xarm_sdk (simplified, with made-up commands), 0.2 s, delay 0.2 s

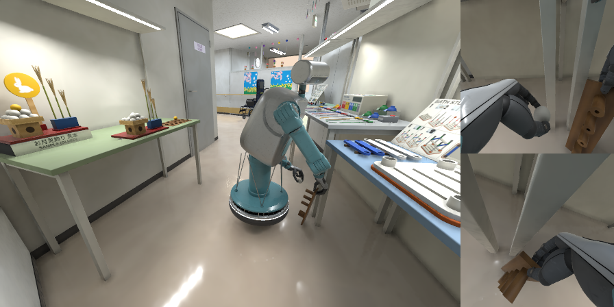R 396 84 337, -38 18 -91, 90 -16 -41, 7, tips 16 37 124, 22 60 125, 5 59 125. L 276 210 328, 41 -39 -83, -71 -70 -2, 19, tips 15 -24 124, 15 -70 126, 7 -45 63. Base. Camera 312 -1097 1036, -42 83 -37, 89 45 -1
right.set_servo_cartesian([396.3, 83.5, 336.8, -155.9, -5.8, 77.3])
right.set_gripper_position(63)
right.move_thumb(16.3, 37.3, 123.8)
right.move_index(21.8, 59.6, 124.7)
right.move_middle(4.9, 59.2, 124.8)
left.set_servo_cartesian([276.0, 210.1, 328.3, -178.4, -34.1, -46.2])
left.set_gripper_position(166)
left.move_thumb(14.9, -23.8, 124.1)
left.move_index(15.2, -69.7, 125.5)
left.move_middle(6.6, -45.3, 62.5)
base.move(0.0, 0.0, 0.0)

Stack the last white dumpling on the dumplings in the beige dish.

right.set_servo_cartesian([405.1, 85.7, 338.7, -160.8, -3.5, 86.5])
right.set_gripper_position(0)
right.move_thumb(19.1, 66.2, 109.8)
right.move_index(20.2, 42.7, 117.8)
right.move_middle(5.0, 47.4, 119.6)
left.set_servo_cartesian([276.0, 210.1, 328.4, -178.4, -34.1, -46.2])
left.set_gripper_position(33)
left.move_thumb(16.3, -33.5, 122.1)
left.move_index(16.4, -59.3, 123.5)
left.move_middle(6.7, -45.3, 62.4)
base.move(0.2, 0.0, 0.0)
